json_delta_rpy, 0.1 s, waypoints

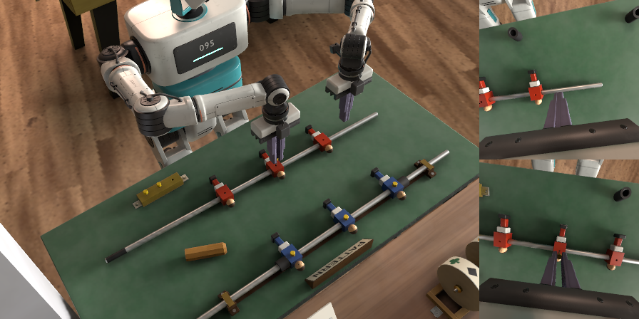R 451 23 74, 0 0 -100, 0 100 0, 11. L 452 273 86, 0 0 -100, 2 100 0, 0. Base. Camera 1186 -495 1172, -56 30 -77, 55 84 -7

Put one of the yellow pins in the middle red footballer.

{"right": {"position": {"x": -2.8, "y": -0.6, "z": -8.0}, "rotation": {"roll": -0.2, "pitch": -0.1, "yaw": -0.1}, "grip": 0.00}, "left": {"position": {"x": 0.2, "y": -0.1, "z": -0.6}, "rotation": {"roll": 0.0, "pitch": 0.2, "yaw": 0.2}}, "base": {"forward": -0.1, "left": 0.0, "turn_left": 0.0}}
